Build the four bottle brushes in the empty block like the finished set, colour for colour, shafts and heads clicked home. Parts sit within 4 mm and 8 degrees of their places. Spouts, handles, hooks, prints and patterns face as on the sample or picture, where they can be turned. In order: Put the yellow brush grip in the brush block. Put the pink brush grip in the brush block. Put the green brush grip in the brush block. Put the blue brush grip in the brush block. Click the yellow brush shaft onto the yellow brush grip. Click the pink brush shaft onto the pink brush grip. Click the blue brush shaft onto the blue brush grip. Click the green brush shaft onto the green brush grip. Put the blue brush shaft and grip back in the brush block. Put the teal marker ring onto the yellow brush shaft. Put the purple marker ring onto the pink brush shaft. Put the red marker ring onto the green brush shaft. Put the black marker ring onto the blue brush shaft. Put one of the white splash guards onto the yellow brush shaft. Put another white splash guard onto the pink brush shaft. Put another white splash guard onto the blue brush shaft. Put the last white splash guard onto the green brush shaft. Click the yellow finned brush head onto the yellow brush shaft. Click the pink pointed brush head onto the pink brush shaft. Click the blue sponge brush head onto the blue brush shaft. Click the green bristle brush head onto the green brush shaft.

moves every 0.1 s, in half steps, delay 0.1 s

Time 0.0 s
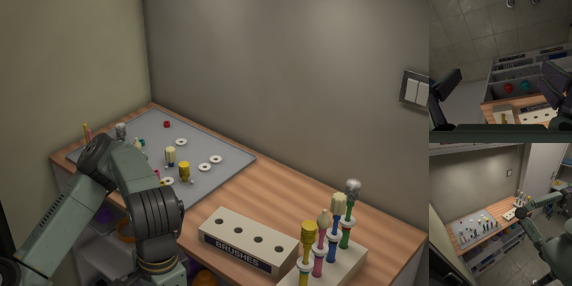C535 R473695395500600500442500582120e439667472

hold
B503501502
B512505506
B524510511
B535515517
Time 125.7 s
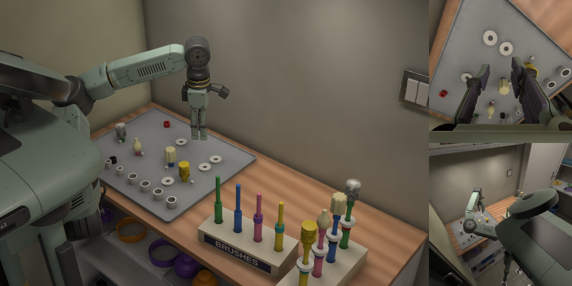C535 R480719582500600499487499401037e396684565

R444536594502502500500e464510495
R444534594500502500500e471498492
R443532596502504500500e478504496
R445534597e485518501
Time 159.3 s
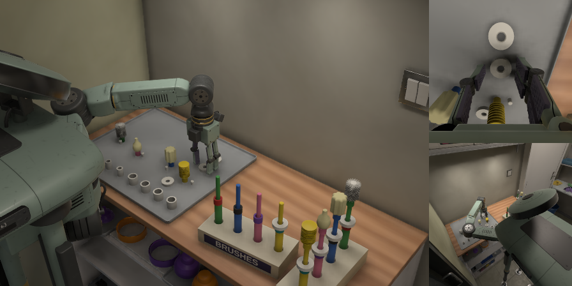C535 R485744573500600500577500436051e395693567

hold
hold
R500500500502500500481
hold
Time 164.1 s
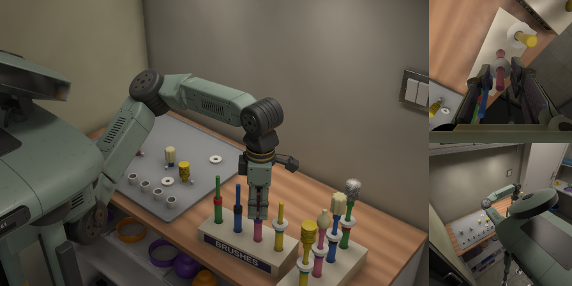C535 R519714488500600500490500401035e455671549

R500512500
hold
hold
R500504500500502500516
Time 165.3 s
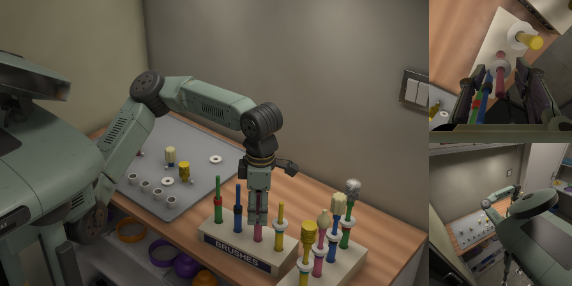C535 R519715488500600500489500401051e455671549

R491432504e494480491
R478422510
R457420520
R434432533
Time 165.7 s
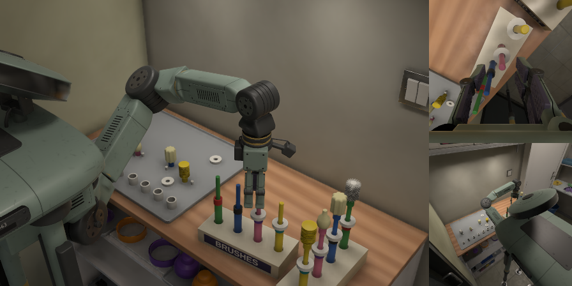C535 R516701489500600500489500401051e453667548

R418452550
R411476565
R415496574
R418510581
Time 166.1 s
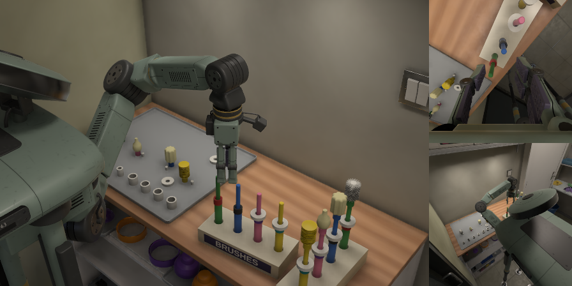C535 R500692501501600500489500401051e439666554

R425520585
R428526589e396534529
R434528592e383516512
R436528593e379510501
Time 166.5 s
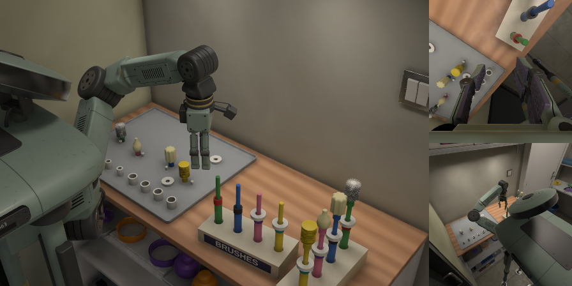C535 R485696518501600500489500401051e419674562

R438530593e383510492
R442536590e391508483
R443544588e400516481
R444554582e410520479
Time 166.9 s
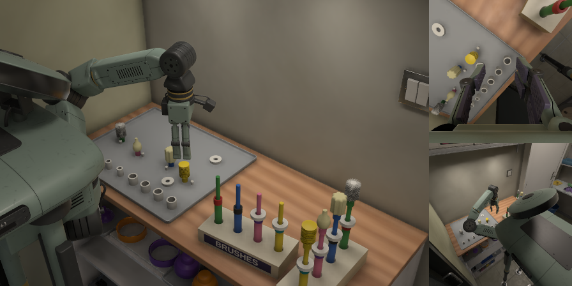C535 R472703538500600500489500401051e394676562

R448566575e417526479
R452580562e432534484
R461592549e439528481
R472596535e452524484
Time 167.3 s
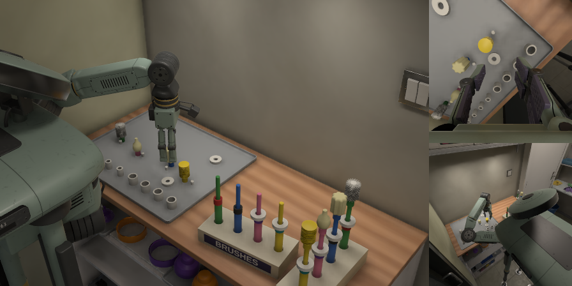C535 R462718552500600500489500401051e377682558

R481592521
R492574509
R498554502
R500530500
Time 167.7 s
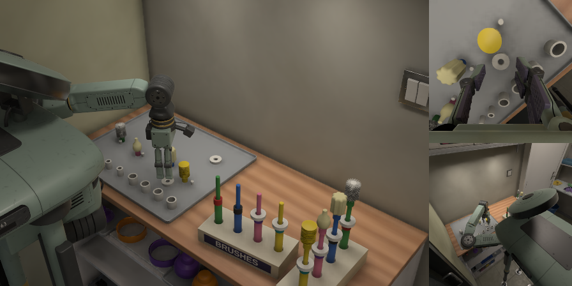C535 R459736556500600500489500401051e370689557

hold
R500502500
hold
hold
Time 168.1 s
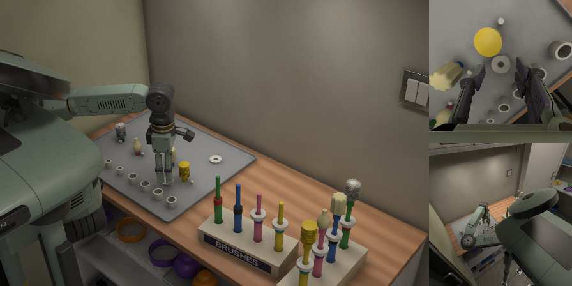C535 R459738556500600500489500401051e369690557

R500512500
R498524500
R498530500
R500526500
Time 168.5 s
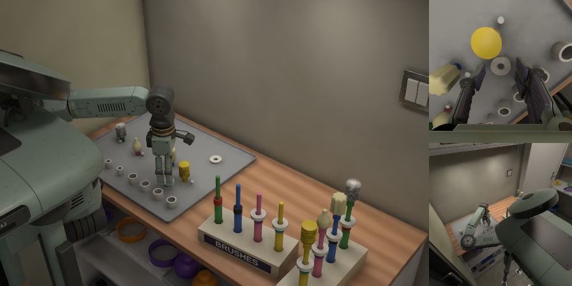C535 R459742556500600500489500401051e369692557

R500516500
hold
R500500500
hold
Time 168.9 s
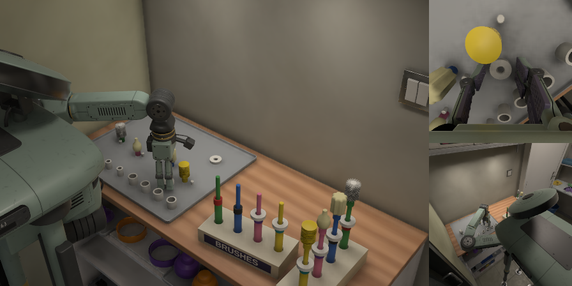C535 R459744556500600500489500401051e369693557

R500500500500500500481
hold
hold
hold
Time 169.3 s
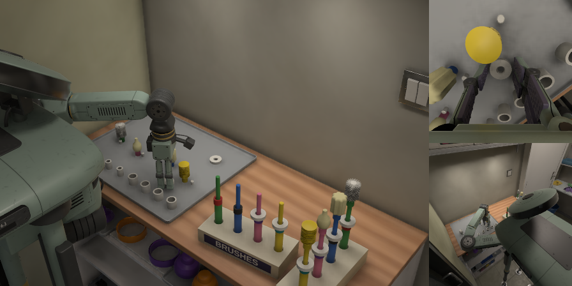C535 R459744556500600500489500401040e369693557

hold
R500500500500500500495
R500498500
R500486500
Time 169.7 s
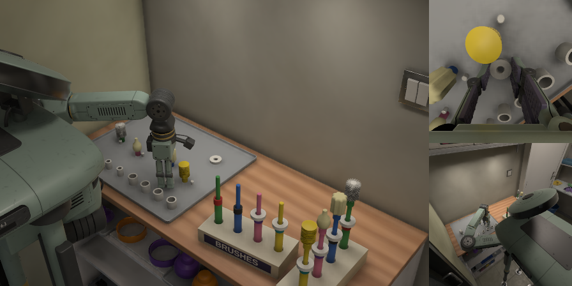C535 R459744556500600500489500401035e369693557

R500468500
R502444498
R505422497
R510404490
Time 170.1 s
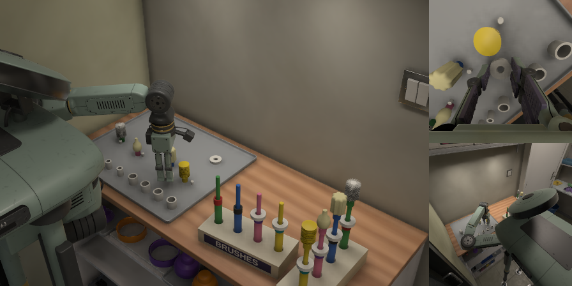C535 R459736556500600500489500401035e369690557

R516394481
R527396469
R536404456500502502500
R546416444
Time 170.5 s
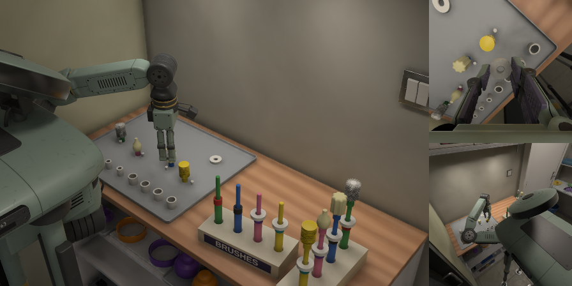C535 R463715551500600500489500401035e374679555

R555426434500504500500
R565442426498506500500
R568456420498506500500e589472512
R571470417500506500500e605496526
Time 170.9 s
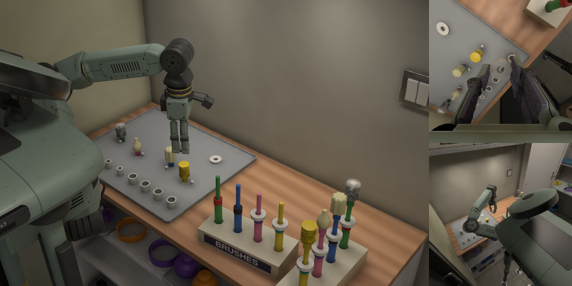C535 R474700537499600500486500401035e388667554

R573478415500508498500e610500521
R575484414498508498500e614498512
R571486413498508500500e612494501
R573488413500506500500e618496494
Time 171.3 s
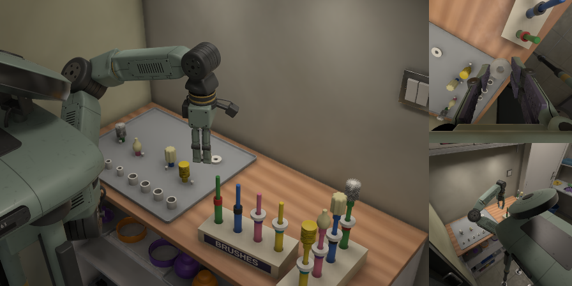C535 R489696519500600500480500402035e411665558

R571490417500506498500e613498485
R565494422e601500478
R557498430498504498500e594508479
R541504451e566512485
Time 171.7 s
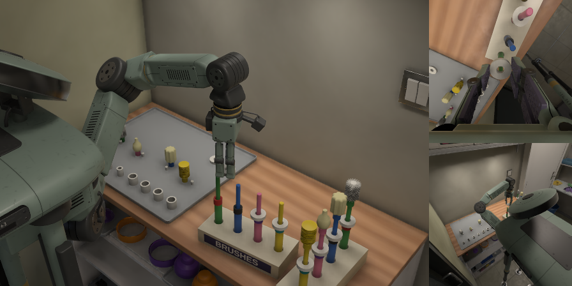C535 R503694502500600500477500403035e434664554

R524508472
R510508490
R503504496500500500500
R500500500
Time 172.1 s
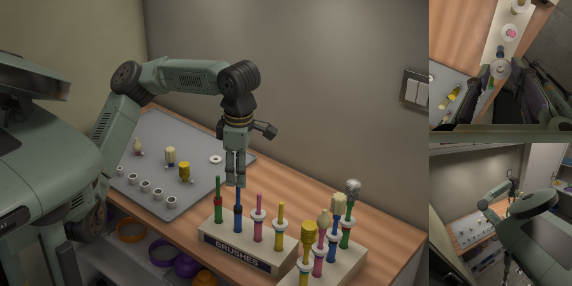C535 R508695496500600500476500403035e444665551

hold
R500500502
R500508502
R500516502
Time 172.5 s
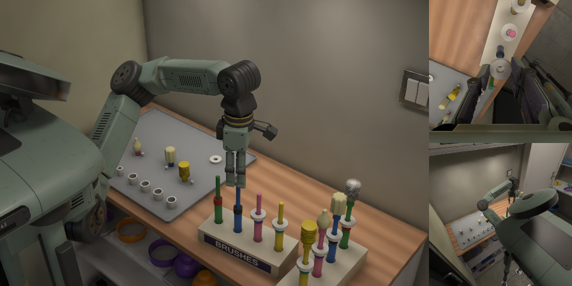C535 R508695496500600500476500403035e444665551

R500522502
R500522502
R498524500
R498530500
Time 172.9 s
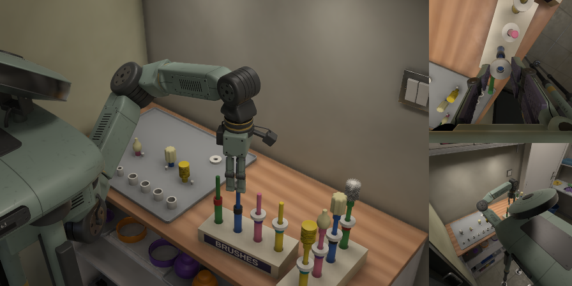C535 R508699496500600500476500403035e443667553

R500542500
R500552500
R500554500
R500550500
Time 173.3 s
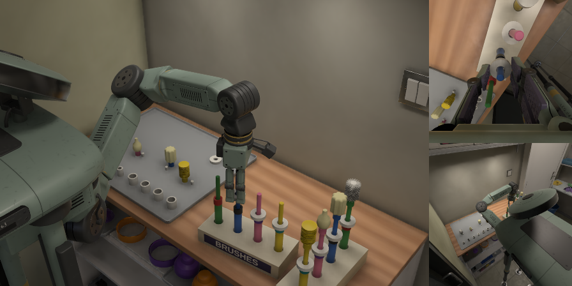C535 R507710496500600500476500403035e443671555

R500538500
R500524500
R500512500
hold
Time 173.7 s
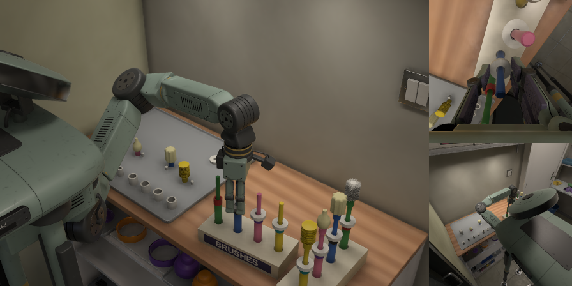C535 R507716496500600500476500403035e443673557

hold
R500504500500500500517
hold
hold
